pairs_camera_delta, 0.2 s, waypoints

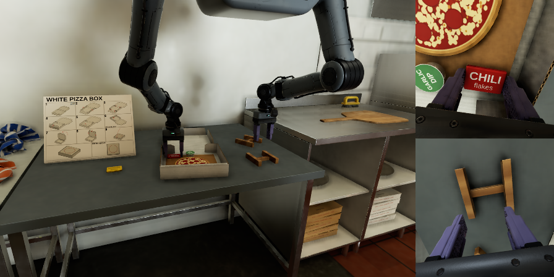R 252 -6 1167, -2 95 31, -92 10 -37, 60. L -157 71 1177, -2 95 31, -99 2 -14, 60. Base. Camera 461, 2 -95 -31

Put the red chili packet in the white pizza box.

R: position x=+0 y=+0 z=+0 rotation rx=+0.0 ry=-0.6 rz=-0.1 | L: position x=-1 y=+1 z=+0 rotation rx=-0.1 ry=+0.1 rz=-0.2 grip=+8 | base forward=+0 left=+0 turn_left=+0.0
